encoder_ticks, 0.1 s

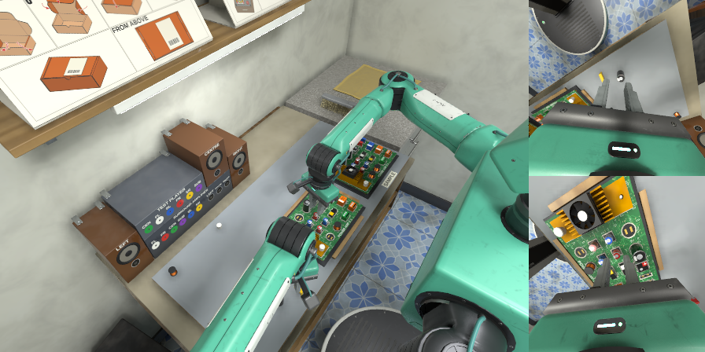R joints 89 31 -96 119 -94 85 13, 460 -73 91, 0 0 -100, 97 -25 0, 24. L joints 96 59 -89 142 -83 91 -138, 362 218 168, 0 0 -100, 66 75 0, 29. Torso joints 641. Base. Camera 199 467 867, 45 -52 -73, -78 -62 -4
3061,2405,961,3403,977,3016,2192,24,3142,2716,1036,3659,1102,3089,478,29,641,0,0,2048

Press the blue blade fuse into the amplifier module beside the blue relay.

3075,2419,974,3406,999,3029,2179,24,3142,2715,1036,3659,1102,3089,479,29,641,0,0,2048
